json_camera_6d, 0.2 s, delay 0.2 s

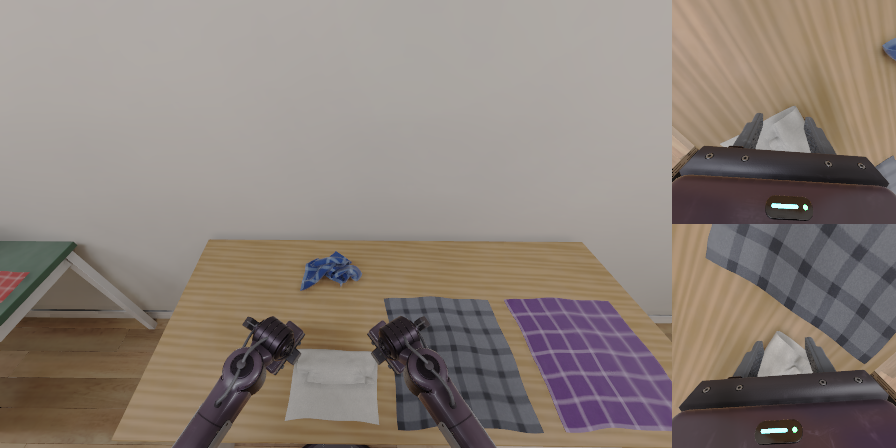R 130 353 690, 0 57 82, 57 67 -47, 59. L -129 353 690, 0 57 82, 58 -67 46, 59. Base. Head 0 45. Camera 1635, 0 -71 -71
{"right": {"position": [0.130, 0.353, 0.690], "rotation": [0.818, -0.472, 0.328, 0.575, 0.672, -0.467], "gripper": 0.059}, "left": {"position": [-0.129, 0.353, 0.690], "rotation": [-0.816, -0.476, 0.328, 0.578, -0.671, 0.465], "gripper": 0.059}, "base": [0.000, 0.000, 0.000], "head": [-0.002, 0.786]}

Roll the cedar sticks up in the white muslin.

{"right": {"position": [0.119, 0.355, 0.691], "rotation": [0.854, -0.423, 0.304, 0.520, 0.691, -0.502], "gripper": 0.065}, "left": {"position": [-0.130, 0.353, 0.691], "rotation": [-0.855, -0.397, 0.334, 0.517, -0.699, 0.494], "gripper": 0.062}, "base": [0.000, 0.000, 0.000], "head": [-0.001, 0.786]}
